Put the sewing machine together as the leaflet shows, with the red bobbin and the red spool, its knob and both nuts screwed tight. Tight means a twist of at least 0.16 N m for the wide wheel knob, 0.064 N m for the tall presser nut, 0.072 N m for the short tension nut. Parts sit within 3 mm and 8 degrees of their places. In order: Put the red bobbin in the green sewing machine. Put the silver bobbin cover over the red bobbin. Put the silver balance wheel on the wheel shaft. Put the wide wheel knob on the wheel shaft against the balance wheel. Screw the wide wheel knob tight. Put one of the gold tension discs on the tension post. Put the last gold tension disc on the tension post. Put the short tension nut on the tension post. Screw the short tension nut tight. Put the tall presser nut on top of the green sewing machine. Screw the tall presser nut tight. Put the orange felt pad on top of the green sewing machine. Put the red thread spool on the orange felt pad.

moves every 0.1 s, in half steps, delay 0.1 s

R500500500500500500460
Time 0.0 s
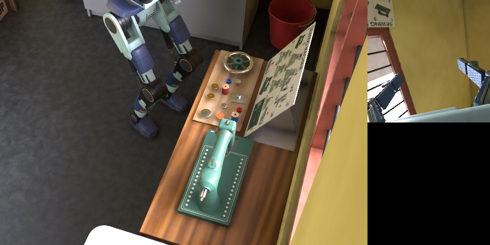C553 R525769617590507543457505590138e438713655

R503504491497500503460
R505512477492502506460
R508524459485504510460
R512534440478504515460
R516542427474504519460
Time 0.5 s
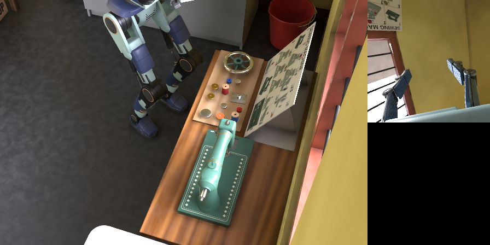C553 R526772611590516540458510590091e438714653

R517546420471506522460
R518548419468508522462
R518546419470508521500
R518546416470508521500
R517548415468508522500
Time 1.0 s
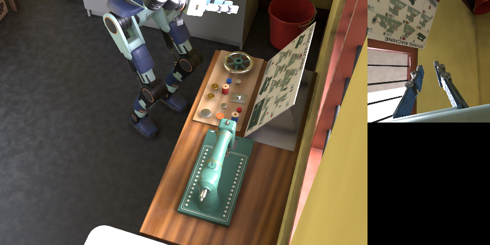C553 R531785589586543529458526587031e442718645

R517548417468508522500
R518546419468506522500
R520544423467504521500
R522544427467502521500
R522544430467498524500
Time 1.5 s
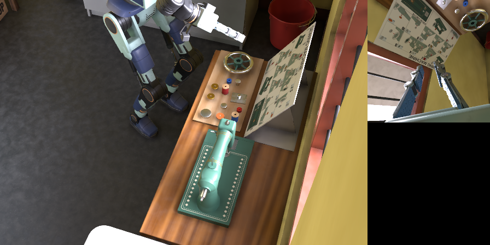C553 R536798567576565510454542578031e450723637

R523540434468496522500
R523538437468494522500
R524538443470492521500
R525538450470488521500
R523538455471486522500
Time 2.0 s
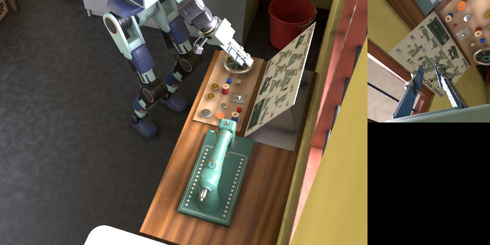C553 R542808549561579494439551561031e462730631

R521540462471486522500
R520542470471486522500
R519544477474484522500
R518542484475482523500
R515546492477482525500
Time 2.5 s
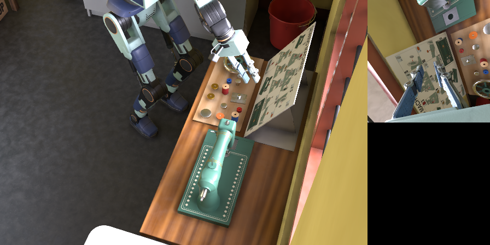C553 R548821540544588480419548534031e476737628

R513546501477482525500
R507548507478480526500
R505550513480480525500
R502554521481480526500
R497552527482480525500e529496519
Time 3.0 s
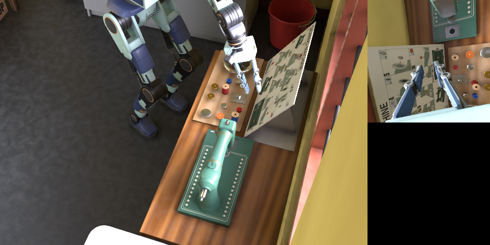C553 R550834542527591469406532509031e486737632

R491554533484478526500e529494522
R486556539485478527500e536494526
R487556543485478527500
R487552540487480526500
R487544534491484522500
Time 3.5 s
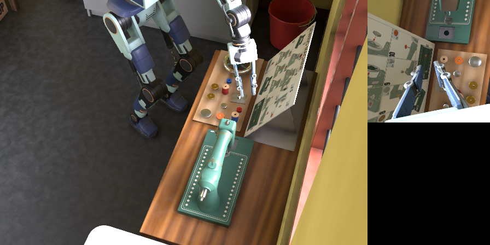C553 R548848552514591461401510488031e493736637

R492532526493488516500
R493518516495494509500
hold
hold
R501500499501500501500
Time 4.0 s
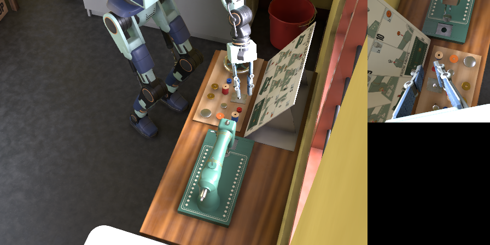C553 R546853556508590457402500481031e500736642

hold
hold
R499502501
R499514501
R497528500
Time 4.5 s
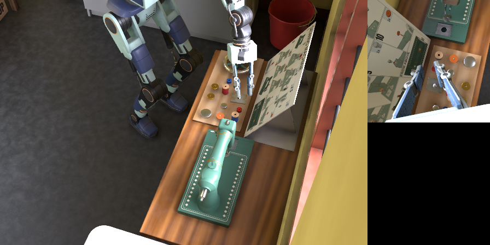C553 R546855556508590458402500481031e501737642

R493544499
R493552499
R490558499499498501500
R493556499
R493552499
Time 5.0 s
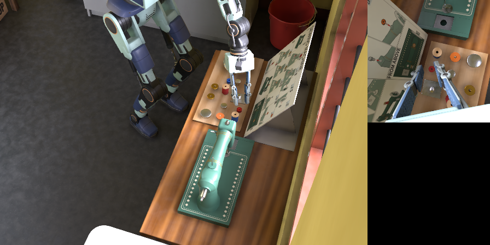C553 R544869556508590458402499480031e505744639

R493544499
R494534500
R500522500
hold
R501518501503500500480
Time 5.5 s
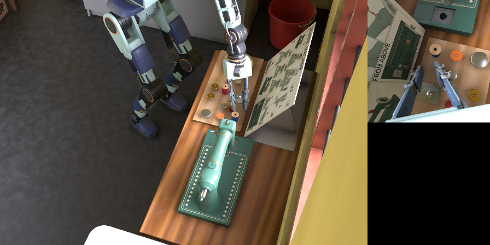C553 R543874556508590457402498480031e507748638

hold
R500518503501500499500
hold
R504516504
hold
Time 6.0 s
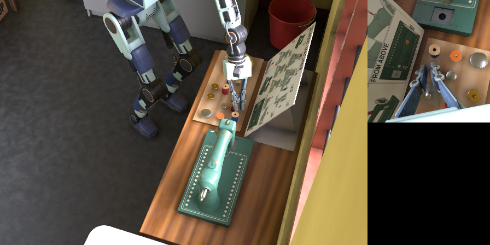C553 R542875555507590457402498480011e507748638

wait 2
R504498504
R504484504501498499520
R499472501501490499500
R493470502501480499500
R486478500501474499500
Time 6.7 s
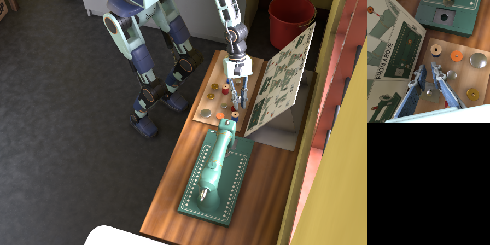C553 R543872556509590458403499476022e505745638

R485486502501468501500
R487488502501464501500
R487488502501464499500
R487488502501466499500
R487488502501470499500
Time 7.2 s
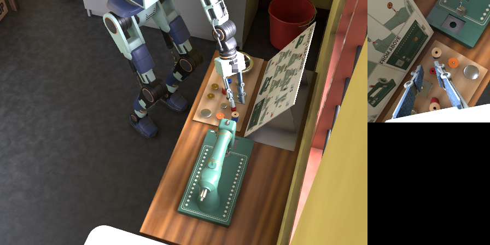C553 R539867557521591463414499449031e488740631

R490492502501478499500
R493496502500484500500
R499498501500490500500
R500500500
hold
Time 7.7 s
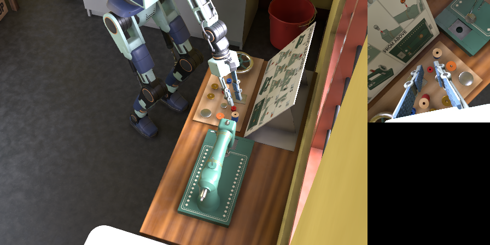C553 R537865557528590468426499433031e476740626

hold
R501516501
R501532501
R501544501
R501544501500502500500
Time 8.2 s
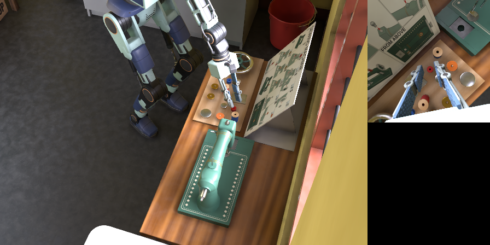C553 R537868557528591468426499433031e477742625

R501536501
R500524500
hold
R500502500
hold
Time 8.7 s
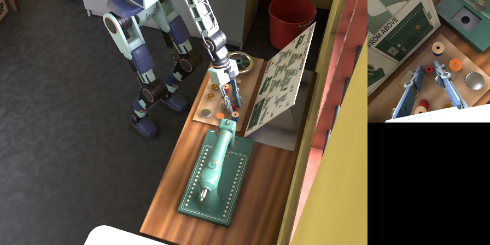C553 R538876557528591468425499434031e480746623

R500500500500500500480
hold
hold
hold
hold
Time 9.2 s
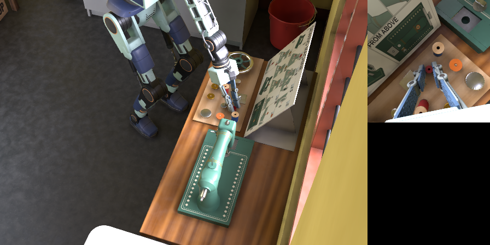C553 R538876557528591468425499434020e480746623

hold
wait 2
R500484500
R499464499
R500440494500502500500
R498432485500508500500
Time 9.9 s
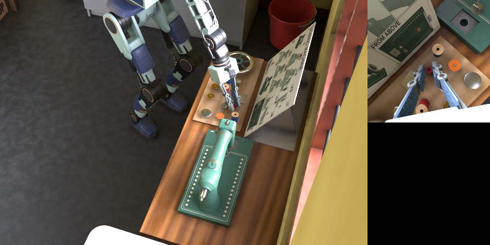C553 R537873557528590467425499434019e479744624

R494448456500520500500
R491476431500530500500e512516492
R489496418500536500500e523534484
R489498418499536499500e532538486
R490496420499536499500
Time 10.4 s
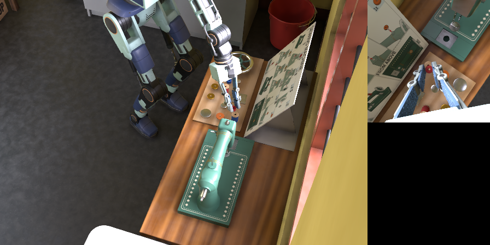C553 R535862541519591462411500454019e482746623

R487498420499536501500
R489500421497536500500
R490502425497534500500
R491518442497524500500
R493536463497512500500
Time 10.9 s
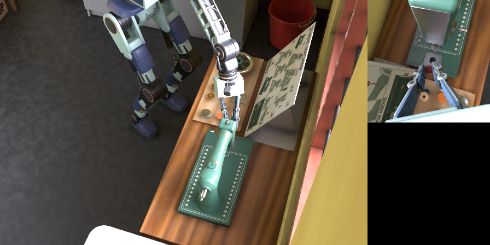C553 R532862521506591458401499485019e489762618

R495542479497506500500
R497534489
R498520496
hold
hold
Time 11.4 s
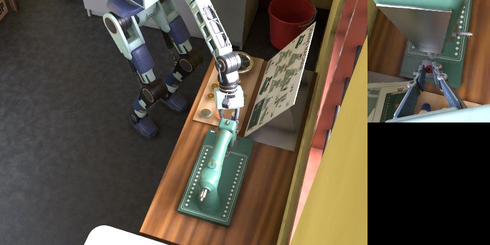C553 R531870516504590457401499489019e491770617

hold
R500508500
R500516500
R500518500
R500516500
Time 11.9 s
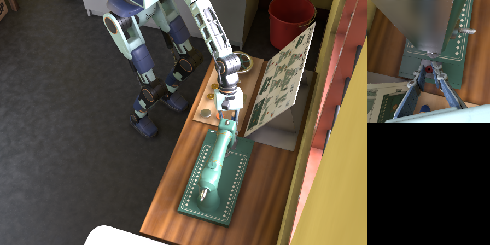C553 R531873516504590457401499489019e491771616

R500514500501500501500
R500512500
R500506500
hold
hold
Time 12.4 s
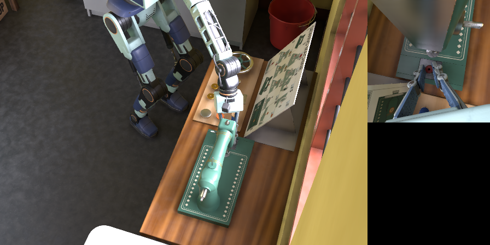C553 R531875516504590457401499489019e491774616

R500500500501500499515
R500500500501500499509
R500502500500500500500
hold
hold
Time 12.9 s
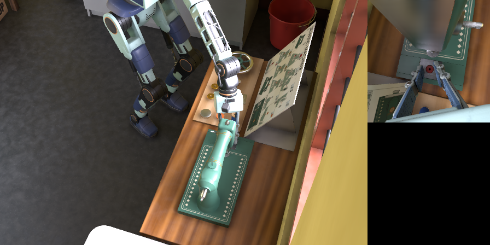C553 R531875516504590458401499489029e491774616

hold
R499488504
R498472511
R501450523
R506444538500500500497
R513458562500498500500
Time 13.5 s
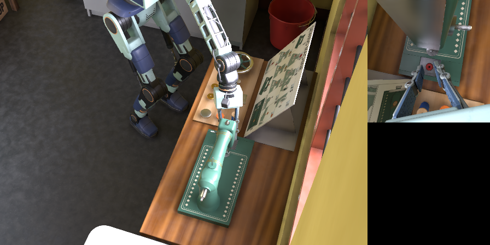C553 R531869519504590458401499489029e491766618

R520478584501496501500
R523490595501494501500
R525490597
R522490594501496501500
R524492594501494501500
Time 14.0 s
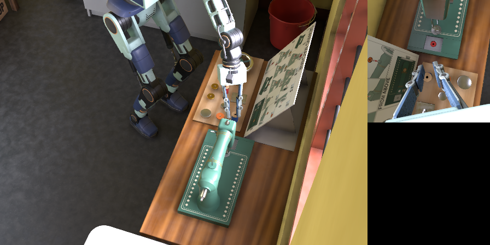C553 R536863541506590457401500485026e495746630

R524492594e516456550
R524492594503496500500e516460550
R521498586503496500500e520470549
R519508573501496501500
R511520543
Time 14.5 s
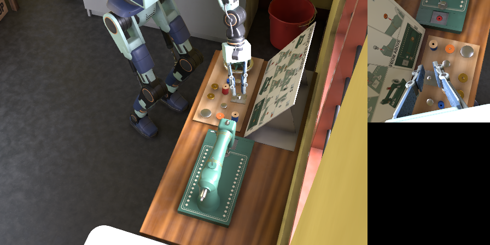C553 R543861568508590458402500480026e503734648

R505528518
R499522501
hold
hold
hold
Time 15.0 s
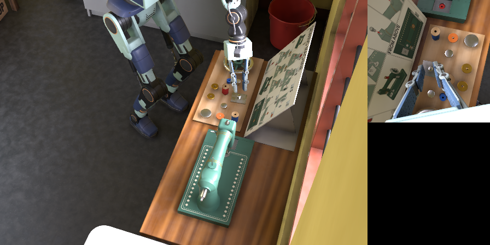C553 R544865572508591458402499480026e505735648

R500514500
R500530500
R500540500
R500540500
R499534501
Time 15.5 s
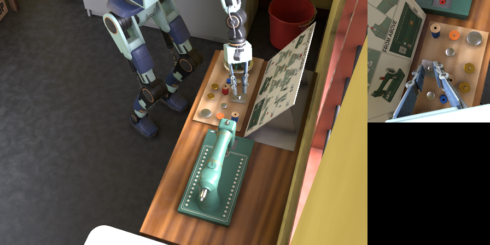C553 R544870572508591459402499480026e508739647

R500522500
R500510500
hold
hold
R500500500501500501481
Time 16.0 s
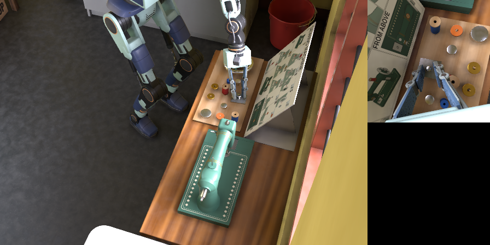C553 R544876572508591459402499480026e511742646

hold
hold
hold
hold
hold
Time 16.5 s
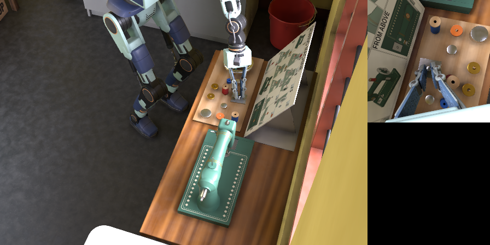C553 R544876572507591459402499480013e510742646

hold
hold
R500482500
R499460499
R497438489
R495430473
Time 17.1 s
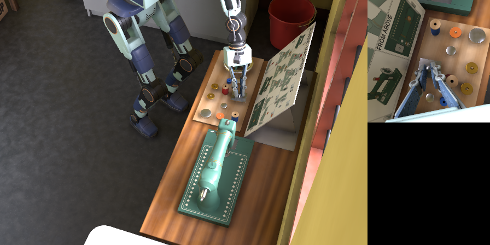C553 R544872572507591459402499480013e508740647

R489448438499502499500
R481476406497506497500
R475498392497506497500
R475498389497504497500
R475496389497504497500
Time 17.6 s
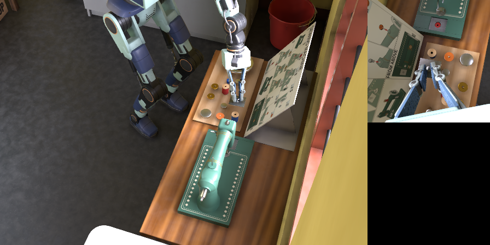C553 R540862554507591458401499483013e499740638

R474498391497506497500
R475498392494506497500
R478500397494504497500
R483516421496504499500
R488534451
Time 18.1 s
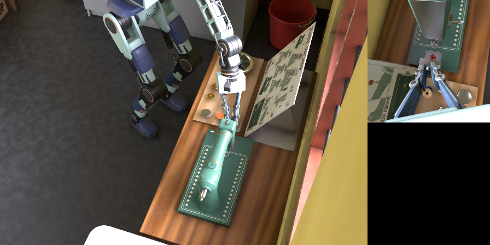C553 R532861522506590456401501488013e491759620

R493542472
R498538487
R500520497
R500506500
hold
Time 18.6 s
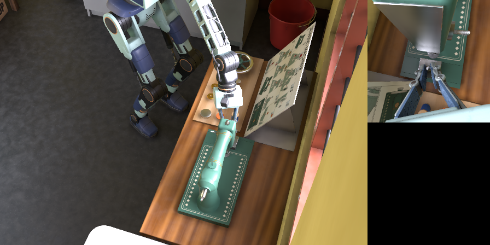C553 R531870517506589455401501489013e491767618

hold
R501506501
R501512501
R500512500
R499510501
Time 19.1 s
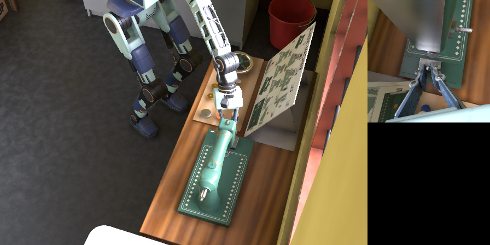C553 R531871517506589455401501489013e491768617

R499506501
R499506501
R499502501e493500496
R499502504
R499502504503500500500
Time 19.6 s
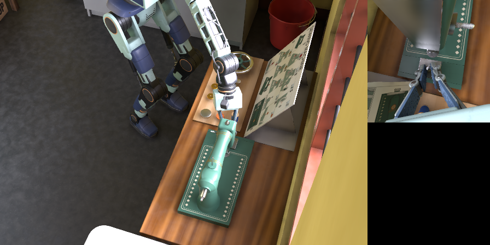C553 R531873517506589455401500489013e490769617

R500502500504500501500
R501504499507500504500
R501506499506500503500
hold
hold
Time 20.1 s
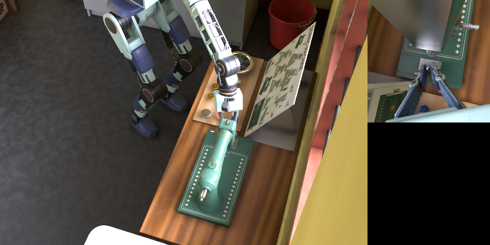C553 R531874517504591459401499489013e490772616

R500502500501500501514
R500502500501500501511
hold
hold
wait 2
R500484506
